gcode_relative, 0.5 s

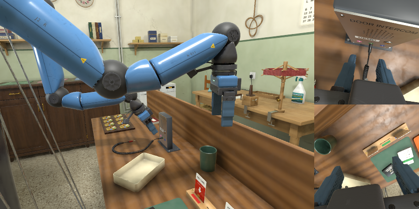R 644 -231 288, 0 0 -100, -27 -96 0, 94. L 520 183 103, 49 7 -87, 13 -99 0, 40. Camera 339 -706 465, 22 94 -24, 97 -24 -4

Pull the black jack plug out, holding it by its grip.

T1 G91 G1 X0.0 Y-0.3 Z0.0
T2 G91 G1 X2.1 Y-2.8 Z-4.8 A0.2 B-0.7 C-0.1 S22.2
